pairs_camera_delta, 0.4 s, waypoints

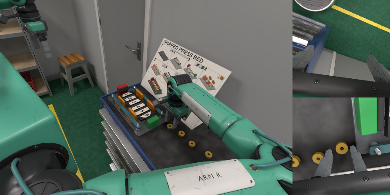R 111 112 735, -6 77 64, -58 -55 60, 36. L -442 -201 700, -5 77 64, -73 -47 50, 110. Base. Camera 593, 5 -76 -64

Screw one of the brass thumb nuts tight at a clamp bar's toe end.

R: position x=-1 y=+18 z=+17 rotation rx=-0.2 ry=+0.4 rz=-0.5 | L: position x=+0 y=+0 z=+0 rotation rx=+0.1 ry=+0.0 rz=+0.0 | base forward=+0 left=+0 turn_left=+0.0
